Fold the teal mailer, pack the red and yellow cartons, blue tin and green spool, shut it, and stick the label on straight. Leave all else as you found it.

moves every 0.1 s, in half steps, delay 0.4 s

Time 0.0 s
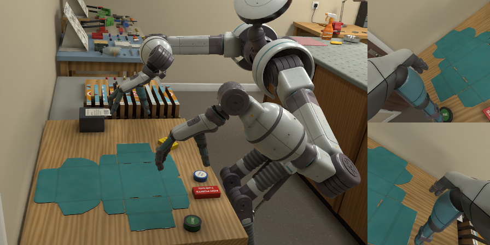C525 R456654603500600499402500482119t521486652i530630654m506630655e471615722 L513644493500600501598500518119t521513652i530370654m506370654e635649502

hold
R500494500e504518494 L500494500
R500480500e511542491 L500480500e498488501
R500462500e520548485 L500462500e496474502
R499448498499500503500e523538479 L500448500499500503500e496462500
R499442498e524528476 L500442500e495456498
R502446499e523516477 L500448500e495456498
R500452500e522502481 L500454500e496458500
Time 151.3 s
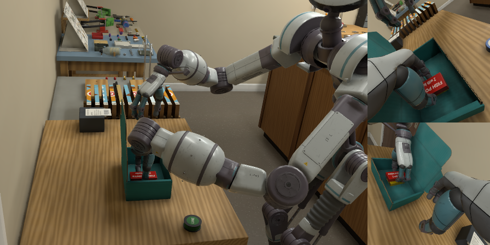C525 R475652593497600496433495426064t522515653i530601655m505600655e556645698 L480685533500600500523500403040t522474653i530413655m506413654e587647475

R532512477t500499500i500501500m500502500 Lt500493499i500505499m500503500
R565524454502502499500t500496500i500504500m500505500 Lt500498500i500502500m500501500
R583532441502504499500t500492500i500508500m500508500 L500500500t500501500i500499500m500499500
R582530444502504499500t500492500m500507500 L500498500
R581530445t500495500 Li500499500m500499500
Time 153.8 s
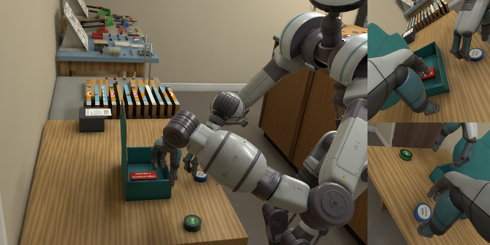C525 R533683553500600500427500431081t521507653i530609655m505609655e576673675 L501667510500600500548500412082t521493653i530391655m506391655e612645453

L553522446499474498500
L534540463499474498500
L519556479500474500500
L508568492500474500500
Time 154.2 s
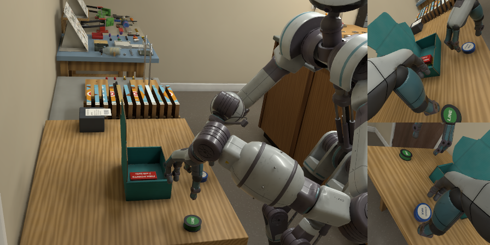C525 R533683553500600500427500431081t521507653i530609655m505609655e576673675 L517667494499600500564501423082t521493653i530391655m506391655e635642442

L502570499500474500500
L498546501500484500500
hold
hold
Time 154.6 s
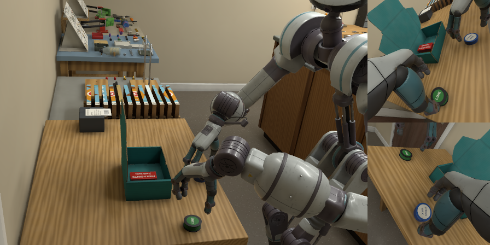C525 R533683553500600500427500431081t521507653i530609655m505609655e576673675 L525675485500600500578500437082t521493653i530391655m506391655e650641438

hold
hold
hold
hold
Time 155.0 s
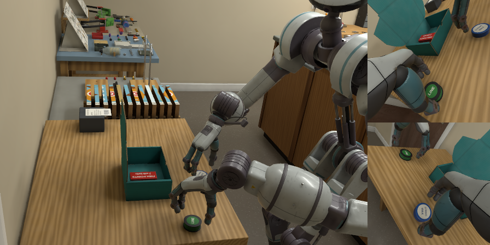C525 R533683553500600500427500431081t521507653i530609655m505609655e575673675 L525684485500600500585500447082t521493653i530391655m506391655e654645441

L499500498
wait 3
R501518497t500504500i500498500m501496500
R503534492t500508500i500495500m501493500
R505536491t500511500i500492500m500490500
R504526494t500511500i500490500m500490500
Rt500510500i500489500m500489500
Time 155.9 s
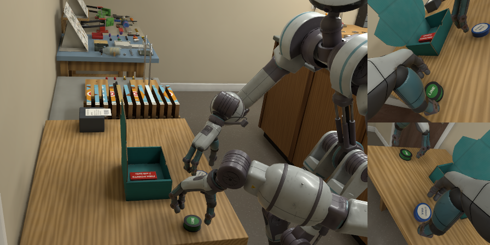C525 R533683553500600500427500431081t521507653i530609655m505609655e576673675 L525684485500600500585500447082t521493653i530391655m506391655e654645441

R500506500t500509500i500489500m500495500
Rt500502500i500495500m500495500
R500498500t500498500m500499500
R500488500t500501499i500497499m500498499
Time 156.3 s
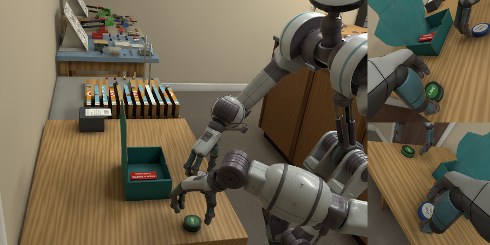C525 R533689552500600500427500431061t522518653i530600655m506599655e578674675 L525684485500600500585500447082t521493653i530391655m506391655e654645441

R500472500t500507499i500495499m500498499e483492497
R500438500t500510499i500493499m500495499
R496412502t500508499i500494499
R487406501t500498501i500501501m500500501
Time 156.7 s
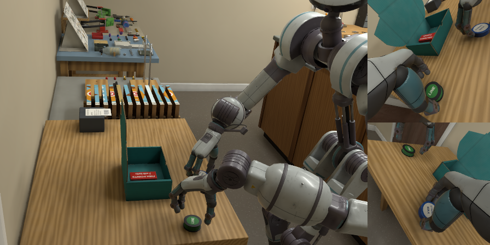C525 R533690552500600500427500431051t522521653i530592655m506593655e579674675 L525684485500600500585500447082t521493653i530391655m506391655e654645441

R482432504t499497501i500504501m500501501
R486468504 L500502500
R496492502m500499500
hold
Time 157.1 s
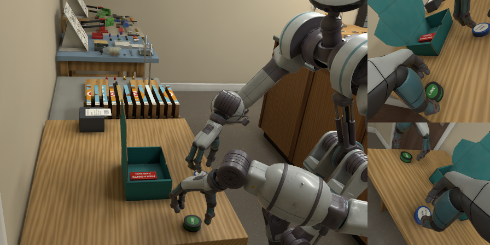C525 R533681552500600500427500431039t522528652i530586654m506589654e573672672 L525684485500600500585500447082t521493653i530391655m506391655e654645441

Rt500501500
hold
R500506500t500498500i500502500m500502500
R504522500t500494500i500505500m500506500
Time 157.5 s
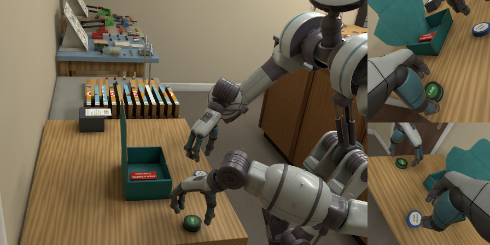C525 R531669553500600500427500432042t521527653i530589655m506589655e568670669 L525685485500600500585500447082t521493653i530391655m506391655e654645441

R507536501t500491500i500508500m500509500
R509544500t500490500i500510500m500510500
R508542499t500489500i500511500m500511500
R508544499t500490500i500510500m500510500
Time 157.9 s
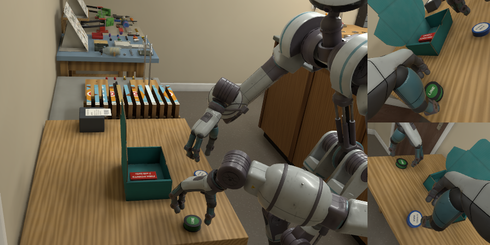C525 R531669552500600500427500431042t521527653i530589655m506589655e568670669 L525685485500600500585500447082t521493653i530391655m506391655e654645441

R506538499
R504524500
hold
hold
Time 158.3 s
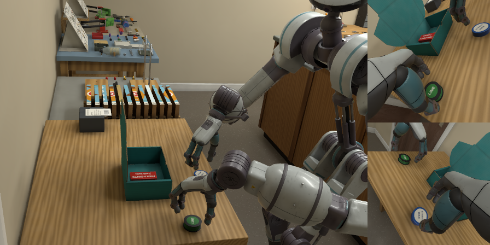C525 R532678552500600500427501432065t521515653i530601655m506601655e573672672 L525685485500600500585500447082t521493653i530391655m506391655e654645441

R503518501t500502500m500499500
R503536501t500505500i500497500m500496500
R503538503t500508500i500493500m500492500
R501526502t500510500i500490500m500490500
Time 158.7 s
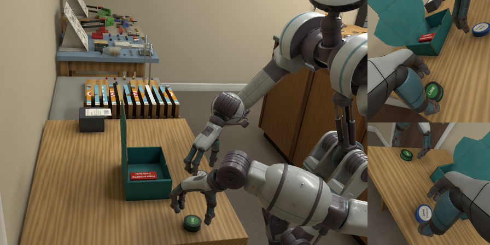C525 R533683552500600500427500431078t521509653i530607655m506607655e576673673 L525685485500600500585500447082t521493653i530391655m506391655e654645441

Rt500511500i500489500m500489500
R500504500t500510500i500489500m500489500
Rt500509500i500494500m500494500
Rt500498500i500499500m500499500
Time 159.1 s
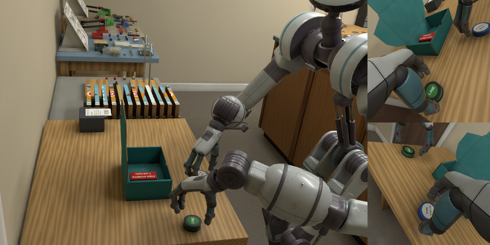C525 R534689553500600500427501431070t521514653i530604655m506603655e579674675 L525685485500600500585500447082t521493653i530391655m506391655e654645441

Rt501503499i500497499m500498499
Rt501509498i500493498m500496498
Rt501515497i500491498m500495498
R500494500t501514498
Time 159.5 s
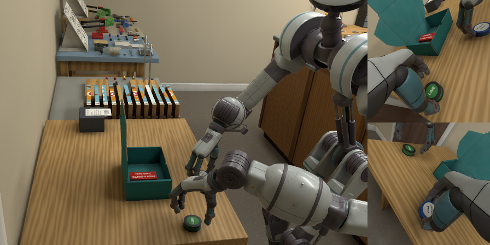C525 R534690553500600500427500431050t521523654i530593655m506593655e580675676 L525685485500600500585500447082t521493653i530391655m506391655e654645441

R500462500t501514498i500491499m500494499
R498426501e464486483
R494404501e450480476
R487404501t500514498
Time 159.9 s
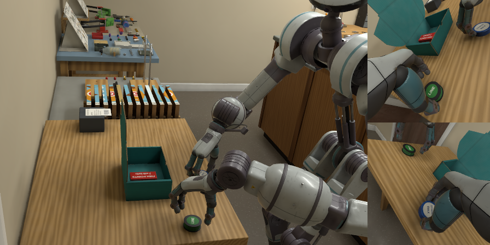C525 R534690553500600500427500431048t522523653i530591654m506592654e580675676 L525685485500600500585500447082t521493653i530391655m506391655e654645441

R463424505500498500500
R435450511
R411476517502496499500
R394492518
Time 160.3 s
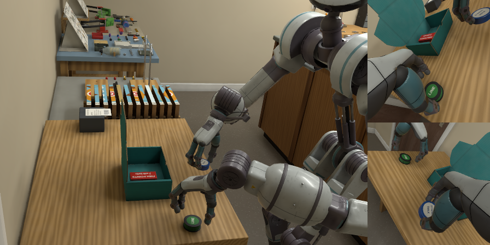C525 R533675553500600500427500431048t522523653i530590655m505592655e574672673 L525685485500600500585500447082t521493653i530391655m506391655e654645441

R386500520500496500500
R386500520498496501500
R387500521498496501500
R389500521498496501500
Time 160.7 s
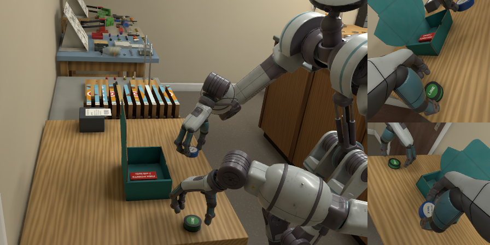C525 R519666556500600501429501430048t521523653i530590655m505592655e564667671 L525685485500600500585500447082t521493653i530391655m506391655e654645441

R396502513499496503500
R411506502499496503500
R447516475
R482522453501498502500
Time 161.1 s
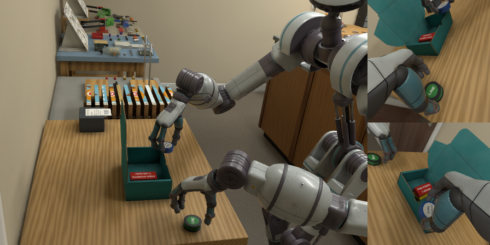C525 R495666560501600500431501428048t521523653i530590655m505592655e557661672 L525685485500600500585500447082t521493653i530391655m506391655e654645441

R504518459501498502500
hold
hold
hold
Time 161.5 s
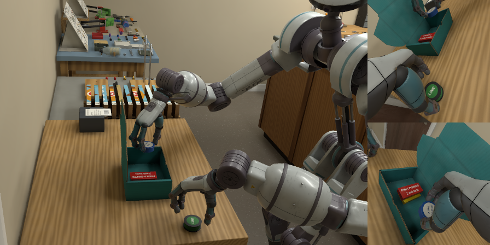C525 R479668558501600500433500426048t521523653i530590655m505592655e551656669 L525685485500600500585500447082t521493653i530391655m506391655e654645441

R500500500
hold
R501512497
R503534497
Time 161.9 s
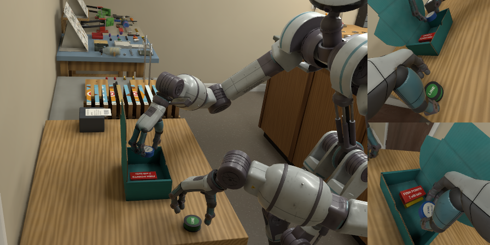C525 R480669554500600500433500426048t521523653i530590655m505592655e550657665 L525685485500600500585500447082t521493653i530391655m506391655e654645441

R504556498
R502564499
R500562500
R500556500
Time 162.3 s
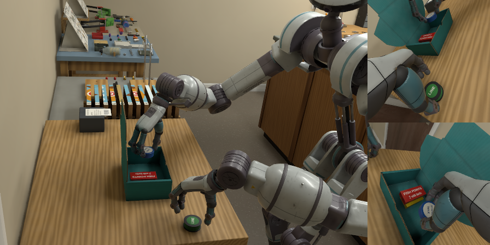C525 R480670554500600500433500426048t521523653i530590655m505592655e551657665 L525685485500600500585500447082t521493653i530391655m506391655e654645441

R502546499
R500530500
R500516500
hold
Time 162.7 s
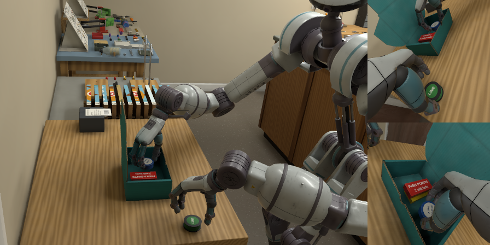C525 R480682554500600500433500426048t521523653i530590655m505592655e555661666 L525685485500600500585500447082t521493653i530391655m506391655e654645441

R502502499
hold
hold
R500502500t501507499i499496499m501497499 L501520497t500496500i500502500m500504500
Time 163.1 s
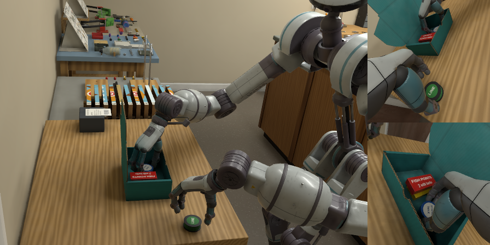C525 R480689554500600500433500426048t521523653i530590655m505592655e557663666 L525685485500600500585500447082t521493653i530391655m506391655e654645441

Rt501500500i500500501m500499500 L500536496t500493500i500506500m500507500
R499504498t500499500i500501500m500501500 L500538496t500490500i500509500m500510500
L500526496t500489500i500510500m500510500
Rt500499500i500501500m500501500 L501514497t500490500i500510500m500511500
R499494503i500502500m500502500 L500506500t500491500i500511500m500511500
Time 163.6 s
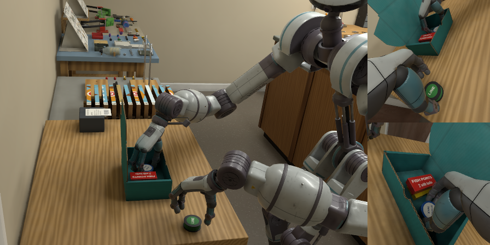C525 R480689554500600500433500426048t521523653i530590654m505592655e558663666 L525686485500600500585500447081t521492653i530392655m506392655e654645441

R499472503t500495500i500505500m500505500e487488506 Lt500491500i500506500m500505500
R500444500t500492500i500509500m500508500 Lt500502500i500502500m500505500
R499416498t500494500i500508500 Lt501499499i500503499m500501499
R499402503 Lt501494499i500507499m500502499
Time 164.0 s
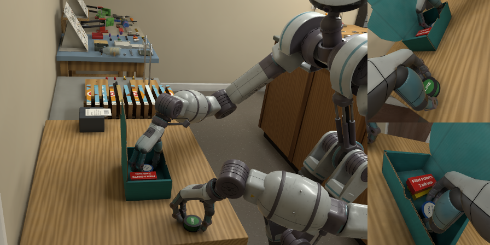C525 R480690553500600500433500426051t521521653i530592655m505593655e558663666 L525692484500600500585500447056t521480653i530404655m506405655e655646442

R496404521 Lt501488498i500508498m500502499
R494422546498500501500 L500498500
R492444576 L500486500t500488498i499508498m500504499
R488458597496500502500 L501468502i499508499
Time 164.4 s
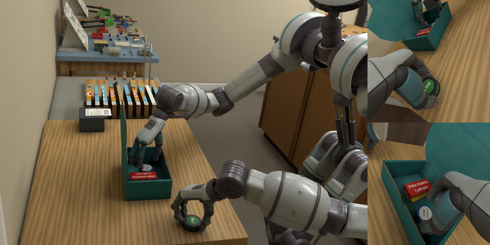C525 R480680554499600500433500426066t521514653i530600655m505601655e554660666 L525692484500600500585500447049t521479653i530409655m506411655e655647442

R488464606 L501434502
R488466606498500501500 L499406503
R489462603496500502500 L490402511
R488466597 L482420528
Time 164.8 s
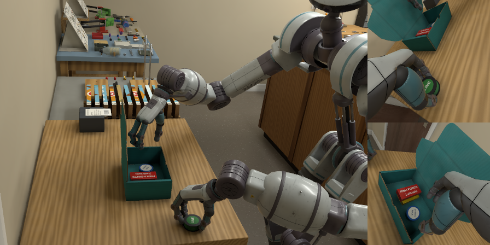C525 R479663562499600499433498426067t521514653i530602655m505602655e550655672 L525691484500600500585500447045t522476653i530410654m505411654e655646442

R493480562 L464450553
R495494524500500500500 L449474573
L439494586
L435498590
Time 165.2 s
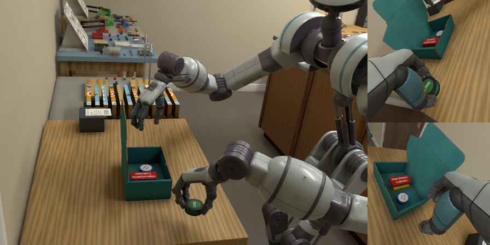C525 R477655584497600497433495426067t521514653i530602655m505602655e555650690 L524674485500600500585500447045t521476653i530410655m505411654e652641438

L436500594
L437500595
L437498595
L436498594
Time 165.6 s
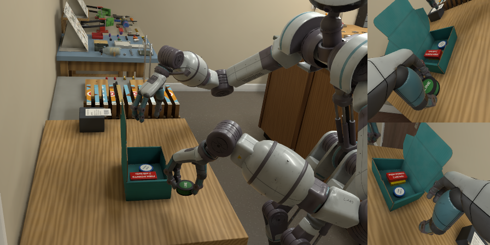C525 R476652592496600496433495426067t521514653i530602655m505602655e557648696 L515667499500600500585500447045t521476653i530410655m505411654e636646444

L436500594
L436502594
L439502595
L445504592
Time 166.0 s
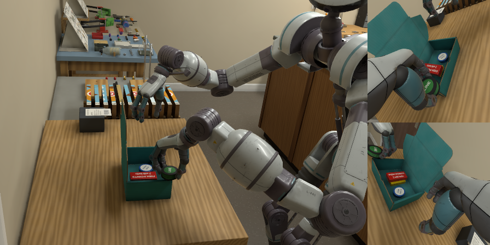C525 R476652592496600496433495426067t521514653i530602655m505602655e557648696 L501667519501600500585499447045t521476653i530410655m505411654e617651456

L459514586
L472520576
L487518545
hold
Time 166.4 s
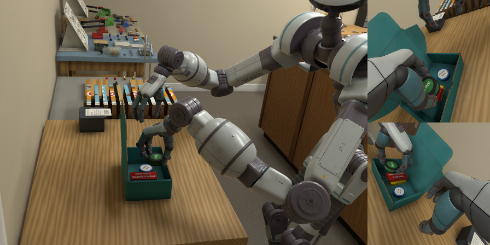C525 R476652592496600496433495426067t521514653i530602655m505602655e557648696 L488668538501600500585499447045t521476653i530410655m505411654e600654470

hold
L501500497
L500504500
L499526498
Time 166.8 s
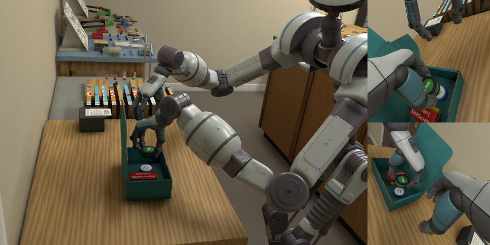C525 R476652592496600496433495426067t521514653i530602655m505602655e557648696 L481671554501600500584499447045t521476653i530410655m505411654e592655481

R500500500 L500550496
L502564495
L501558497
L500544500
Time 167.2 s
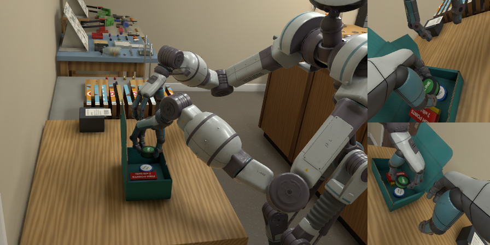C525 R476652592496600496433495426067t521514653i530602655m505602655e557648696 L481671553500600500585500447045t521476653i530410655m505411654e592656481

L501526502
L501510502
hold
hold
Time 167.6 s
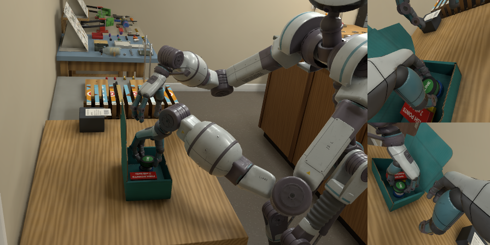C525 R476652592496600496433495426067t521514653i530602655m505602655e557648696 L481682553500600500585500447045t521476653i530410655m505411654e596659481

hold
R498466470499508503500t500506500i499497500m501496500 Lt500495500i500504500m500502500
R496430443496518506500t500509500i499493500m501493500 L500502500t500499500i500501500m500501500
R496408425495524509500t500512500i500490500m500490500 L499504498t500501500i500499500m500499500
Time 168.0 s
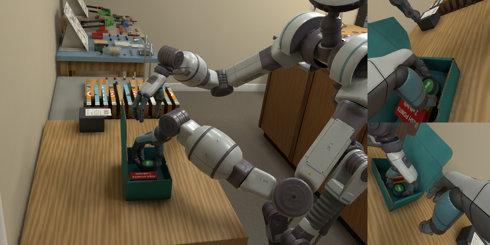C525 R476652592496600496433495426067t521514653i530602655m505602655e557648696 L481686553500600500585500447045t521476653i530410655m505411654e597660482

R496412425495524509500t500511500i500489500m500489500
R494414426496524511500t500510500i500489500m500489500 Lt500500499i500499500m500498500
R492416427496524511500t500503500i500494500m500494500 Lt500501500i500499500
R487422425497524508500t500502500i500495500m500496500 Lt500505500i500494500m500494500
